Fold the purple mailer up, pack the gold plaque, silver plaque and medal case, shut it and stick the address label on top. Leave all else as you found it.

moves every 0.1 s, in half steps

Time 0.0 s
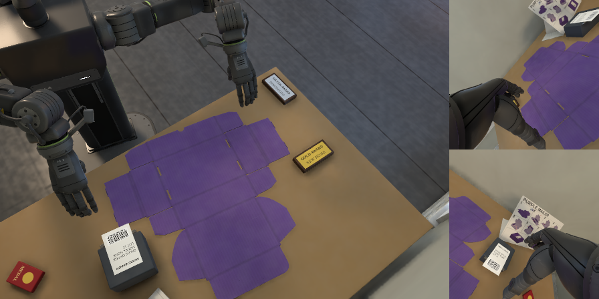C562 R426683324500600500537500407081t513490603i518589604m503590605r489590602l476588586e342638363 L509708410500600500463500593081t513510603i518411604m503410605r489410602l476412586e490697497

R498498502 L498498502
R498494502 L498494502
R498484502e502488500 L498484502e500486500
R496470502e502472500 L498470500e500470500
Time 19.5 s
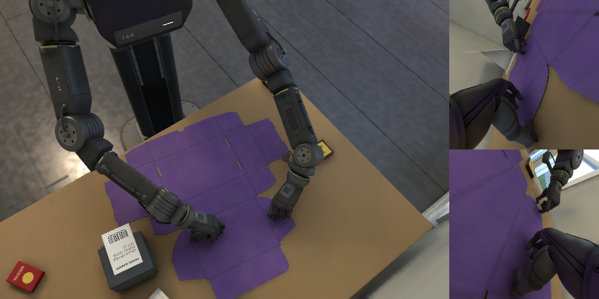C562 R489758317509592461599498517025t512513590i513566591m505536563r491534556l482532550e406703373 L543758334512592462576516563026t513488591i514434591m505463563r492466556l482467550e533697429

hold
hold
Rt502500501 Lt502499500
hold
Ri500499501 Lt501498500
R498514500t503499501
R498518502 L496502500t501498499
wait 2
L496498498t502498499
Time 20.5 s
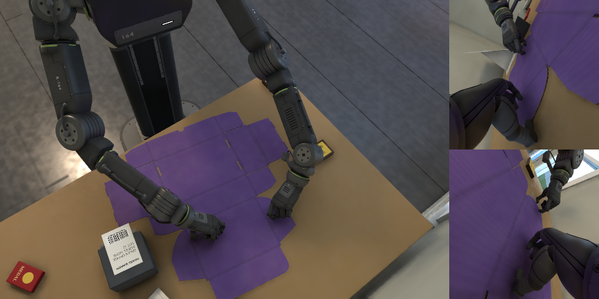C562 R489758317508591460599498517025t512513590i513566591m505536563r491534556l482532550e406703373 L543758334512592462576517563026t513487591i514434591m505463563r492466556l482467550e532697428

Rt504499501 L494494498
Ri500499502 L494488496500500502500
L492482496498500506500t503497499
R496518502 L490478495498500508500
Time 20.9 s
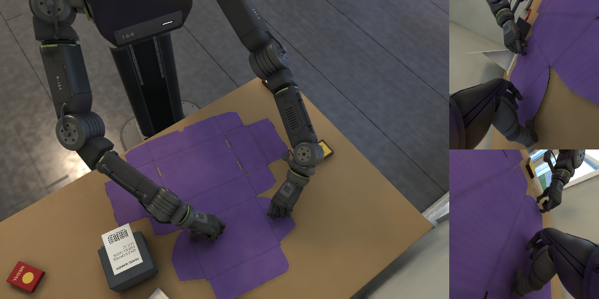C562 R489758317508591460599498517025t512513590i513565591m505536563r491534556l482532550e406703373 L543757334511592462576517563026t513488591i514434591m505463563r492466556l482467550e533697429

Rt505500501 L486478493
L486478493498500506500t502496498
L484478493
R496518502500500500500i500500501 L482476493498500504500t502495497
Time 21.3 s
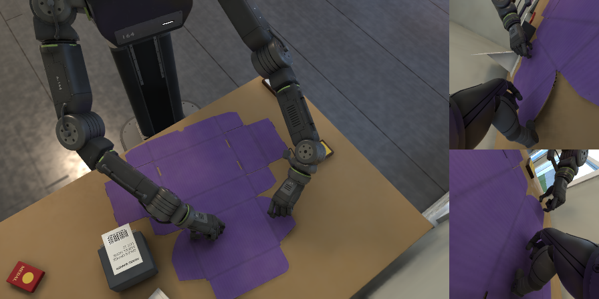C562 R489758317509591460598498517025t512513590i513565591m505536563r491534556l482532550e406703373 L542752334508591460575521563027t514489591i514434591m505463563r492466556l482467550e534697430

L479472491498500504500
L477468489498500506500t503495497
Rt506500501i500501501 L473466488498500506500t503495497
L471466486498500506500
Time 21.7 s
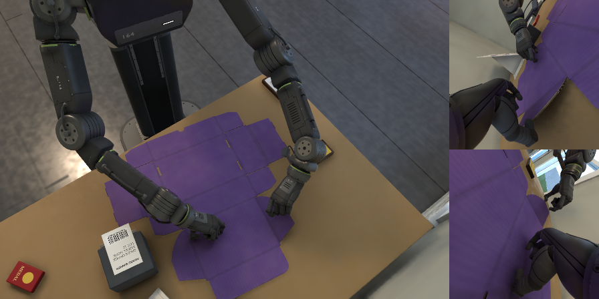C562 R489758317509591460599498517025t512513590i513565591m505536563r491534556l482532550e406703373 L540747333506591459574523563025t514486590i514434591m505463563r492466556l482467550e536697432

Rt506500501 L471470486t504496498
L477480489t504498499
L490486495t499502501
Lt497504502
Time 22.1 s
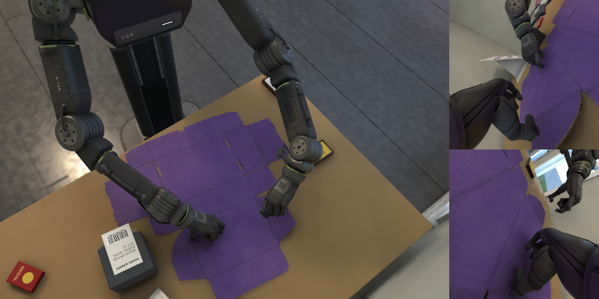C562 R489758317509591460598498517025t512514590i513566591m505536563r491534556l482532550e406703373 L536743330504591459574525562022t517483589i514434591m505463563r492466556l482467550e536697432

hold
Lt498502501
Ri500499502
Rt506499502 L504502502
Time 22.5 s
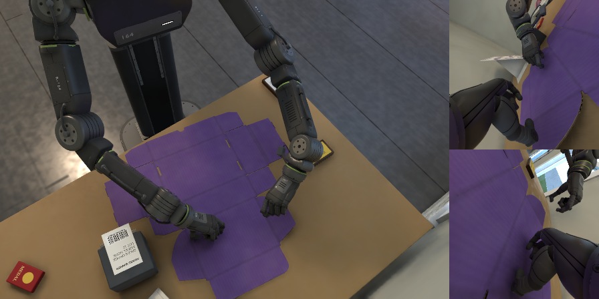C562 R489758317509591460598498517025t512514590i513566591m505536563r491534556l482532550e406703373 L536742331504591459574525562025t514487590i514434591m505463563r492466556l482467550e537697432

L531506512502498498500
L559514522502498496500
L559530522504498494500
L539546516504500492500
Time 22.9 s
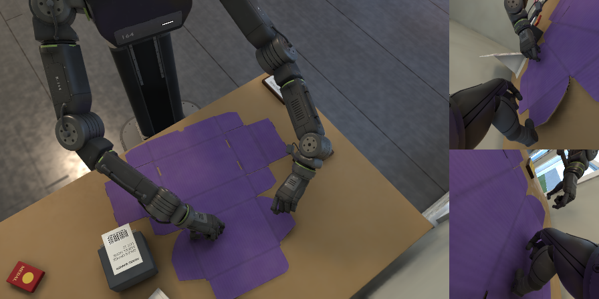C562 R489758317509591460598498517025t512513590i513565592m505536563r491534556l482532550e406703373 L544746334507591460574522563025t514487590i514434591m505463563r492466556l482467550e538696433

L521558509505500490500
Rt505500501 L514558507505500490500
L510542505504500492500
hold
